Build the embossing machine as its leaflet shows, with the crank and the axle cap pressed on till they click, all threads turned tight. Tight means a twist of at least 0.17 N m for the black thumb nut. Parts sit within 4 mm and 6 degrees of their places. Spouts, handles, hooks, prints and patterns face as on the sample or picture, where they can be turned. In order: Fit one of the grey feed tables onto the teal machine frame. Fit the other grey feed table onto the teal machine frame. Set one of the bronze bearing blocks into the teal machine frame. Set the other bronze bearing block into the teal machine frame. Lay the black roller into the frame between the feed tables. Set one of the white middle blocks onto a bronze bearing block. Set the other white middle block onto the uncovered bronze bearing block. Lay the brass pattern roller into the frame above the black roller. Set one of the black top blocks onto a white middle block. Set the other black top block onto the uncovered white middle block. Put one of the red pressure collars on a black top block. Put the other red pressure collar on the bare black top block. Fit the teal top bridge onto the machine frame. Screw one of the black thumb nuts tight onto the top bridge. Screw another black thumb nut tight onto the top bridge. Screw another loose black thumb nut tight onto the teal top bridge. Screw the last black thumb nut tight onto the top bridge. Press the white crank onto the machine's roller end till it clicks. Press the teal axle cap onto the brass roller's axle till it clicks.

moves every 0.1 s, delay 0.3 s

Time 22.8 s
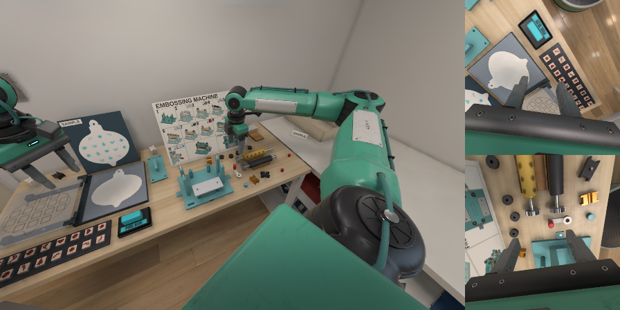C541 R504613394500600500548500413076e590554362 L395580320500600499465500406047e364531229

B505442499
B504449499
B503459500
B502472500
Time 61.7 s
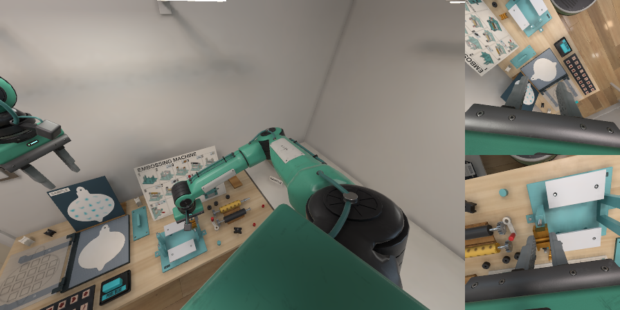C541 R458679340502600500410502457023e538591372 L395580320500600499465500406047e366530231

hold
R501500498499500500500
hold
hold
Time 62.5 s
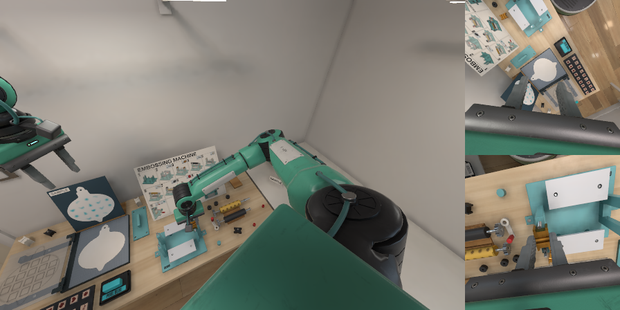C541 R458681340501600500410501457023e538592371 L395580320500600499465499406047e366530231

R500531498e493514494
R500525498e494513494
R501516499e496508496
R501508499
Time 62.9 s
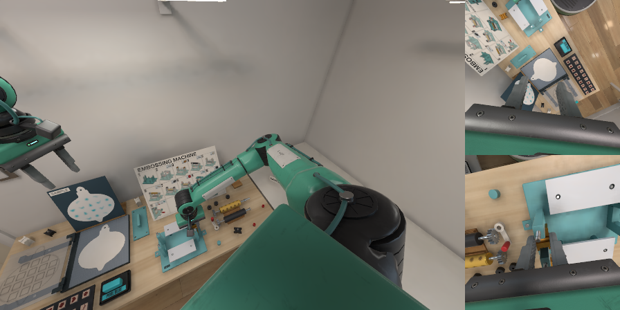C541 R458694340502600500410501457023e535597369 L395580320500600499465500406047e366530231

R501503499
hold
hold
hold
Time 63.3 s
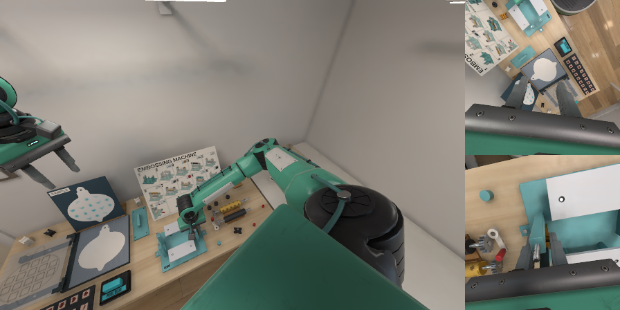C541 R458698340502600500410501457023e535600368 L395580320500600499465500406047e366530231

R500499498500500500512
hold
hold
hold
R501496500
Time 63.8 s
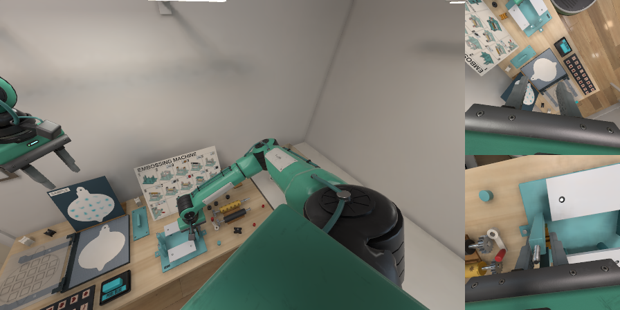C541 R458698340502600499410501457035e534600368 L395580320500600499465500406047e366530231

R501490500
R500479499
R500466499
R501457499e505479509
R502454499e505477509
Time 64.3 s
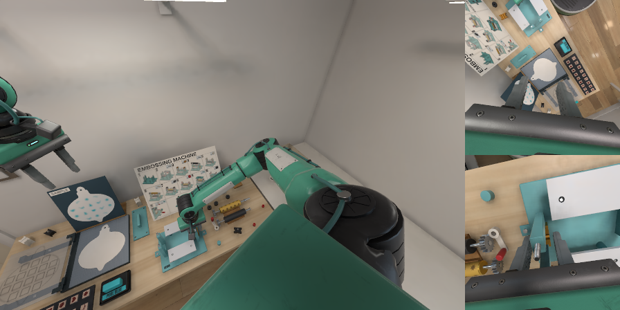C541 R458694340501600499410501457035e536598369 L395580320500600499465500406047e366530231

R501460500e504481507
R498468503500501500500e503485505
R494480509500503500500
R490493517500506500500
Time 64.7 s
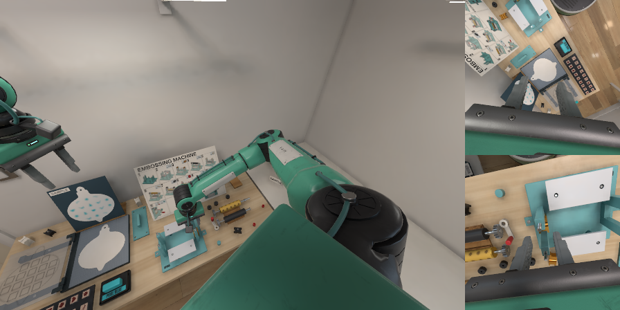C541 R458676340501600499410501457035e538589372 L395580320500600499465500406047e366530231

R485506527500509500513
R480516535500512500500
R478525538501513500500
R479533537501512500500e477514493
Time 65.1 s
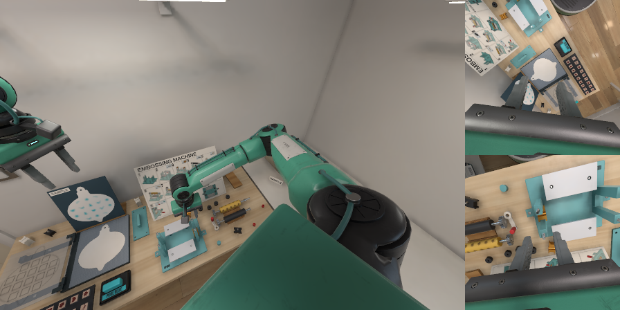C541 R454673347501600499406501465043e537587373 L395580320500600499465500406047e366530231

R481537531501511500500
R486539524500508500500
R491537515500505500500
R496530507501503501500
